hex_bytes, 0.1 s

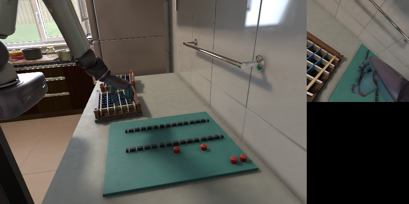R -146 320 751, 2 100 1, 98 -2 20, 29, tips 15 17 124, 15 77 125, 7 44 74, -10 40 66, -21 39 59. Base. Camera 437, -3 40 92, 100 6 0

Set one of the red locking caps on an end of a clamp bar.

70389C80F800800800B29800800800800800800800800800800800800800800800800800800
